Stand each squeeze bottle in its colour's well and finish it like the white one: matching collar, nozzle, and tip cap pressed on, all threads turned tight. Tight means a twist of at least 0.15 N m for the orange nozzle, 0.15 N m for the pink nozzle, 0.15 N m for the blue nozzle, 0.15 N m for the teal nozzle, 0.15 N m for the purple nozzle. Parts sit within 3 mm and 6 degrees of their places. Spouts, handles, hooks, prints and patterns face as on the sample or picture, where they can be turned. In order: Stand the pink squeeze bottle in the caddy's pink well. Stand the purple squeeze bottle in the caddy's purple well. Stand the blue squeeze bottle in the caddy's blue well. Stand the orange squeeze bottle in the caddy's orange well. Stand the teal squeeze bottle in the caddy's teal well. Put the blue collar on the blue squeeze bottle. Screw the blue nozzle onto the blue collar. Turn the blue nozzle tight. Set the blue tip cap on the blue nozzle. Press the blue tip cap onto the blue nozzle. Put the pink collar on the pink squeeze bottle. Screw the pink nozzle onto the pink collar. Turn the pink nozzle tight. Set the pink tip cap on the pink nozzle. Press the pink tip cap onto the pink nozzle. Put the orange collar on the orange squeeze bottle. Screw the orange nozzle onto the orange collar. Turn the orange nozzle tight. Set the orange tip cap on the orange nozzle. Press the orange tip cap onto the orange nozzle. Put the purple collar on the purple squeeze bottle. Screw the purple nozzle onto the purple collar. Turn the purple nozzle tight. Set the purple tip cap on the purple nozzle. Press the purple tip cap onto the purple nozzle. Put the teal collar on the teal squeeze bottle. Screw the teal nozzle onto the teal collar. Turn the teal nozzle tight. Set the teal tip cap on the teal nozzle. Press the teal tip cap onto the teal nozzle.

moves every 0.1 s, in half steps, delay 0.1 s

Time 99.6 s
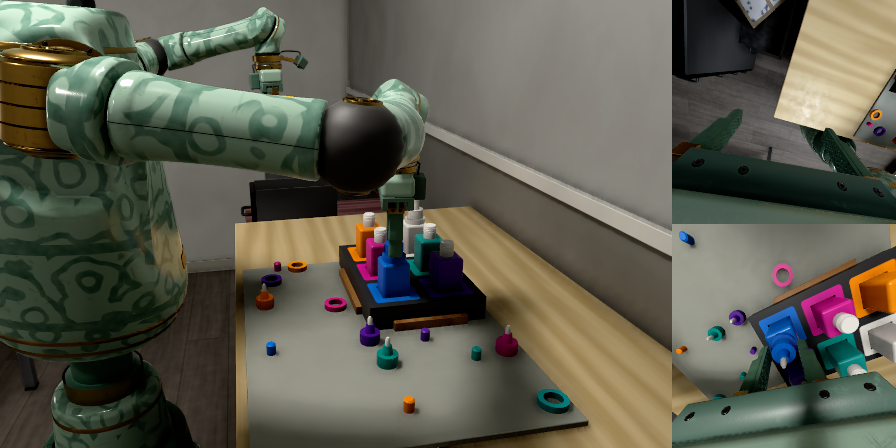C519 R520583455497600501492498600037e505525384 L461551583501600500524499403110e390511589

R500500500500414500500
R499500501500458500500
hold
hold
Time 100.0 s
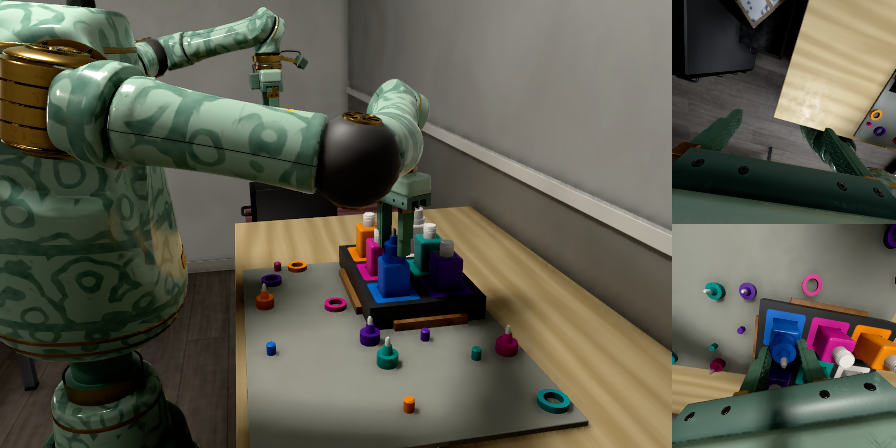C519 R520583455497600501445498584037e505529384 L461551583501600500524499403110e390511589

R499500499500502500477
hold
hold
R500498500500500500500
R500498500500524500500
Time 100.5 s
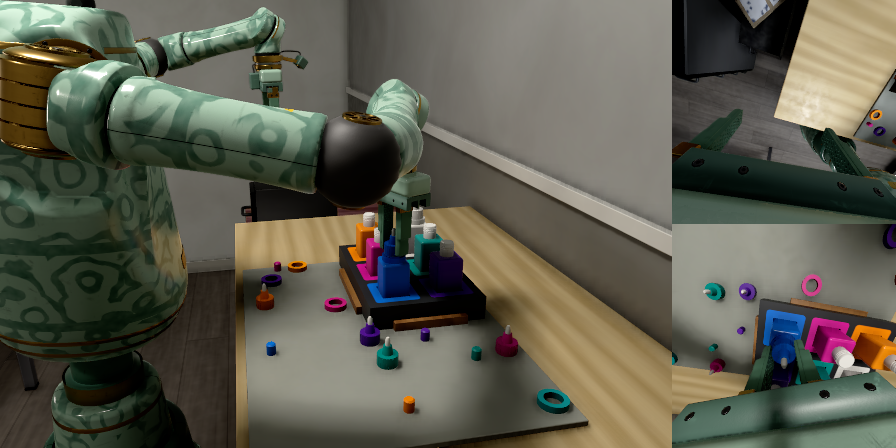C519 R520583455497600501446497584029e505529384 L461551583501600499524499403110e390511589

R500500500500568500500
R500500500500600500500
R500500500499610499500
R500500500499612499500
